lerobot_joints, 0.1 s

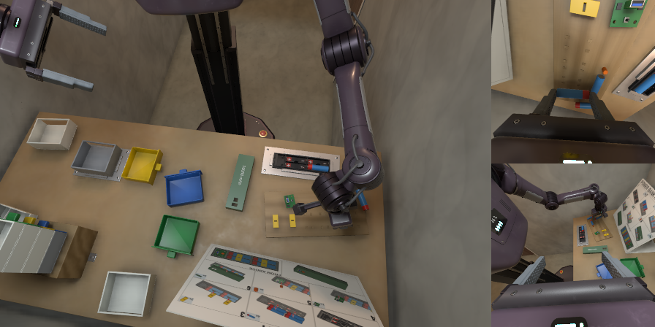R joints -38 73 60 141 -69 45 -109, 300 -173 449, 1 81 -59, 97 -14 -19, 110. L joints 28 24 -17 63 -62 -80 -20, 538 349 70, 3 34 -94, -100 -4 -5, 64. Torso joints 875. Base. Camera 692 113 806, -40 -3 -92, 4 100 -5
{"right_j1.pos": -38.3, "right_j2.pos": 72.9, "right_j3.pos": 59.7, "right_j4.pos": 141.0, "right_j5.pos": -69.3, "right_j6.pos": 45.2, "right_j7.pos": -108.8, "right_grip.pos": 100, "left_j1.pos": 27.7, "left_j2.pos": 24.2, "left_j3.pos": -17.2, "left_j4.pos": 62.8, "left_j5.pos": -62.3, "left_j6.pos": -80.0, "left_j7.pos": -19.8, "left_grip.pos": 58, "t1.pos": 875.3, "forward.pos": 0.0, "left.pos": 0.0, "turn_left.pos": 0.0}

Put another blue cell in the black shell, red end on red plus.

{"right_j1.pos": -38.3, "right_j2.pos": 72.7, "right_j3.pos": 59.8, "right_j4.pos": 141.2, "right_j5.pos": -69.5, "right_j6.pos": 45.2, "right_j7.pos": -108.8, "right_grip.pos": 100, "left_j1.pos": 16.3, "left_j2.pos": 19.5, "left_j3.pos": -2.2, "left_j4.pos": 77.6, "left_j5.pos": -68.4, "left_j6.pos": -85.6, "left_j7.pos": -7.2, "left_grip.pos": 54, "t1.pos": 875.2, "forward.pos": -0.1, "left.pos": 0.1, "turn_left.pos": 0.0}
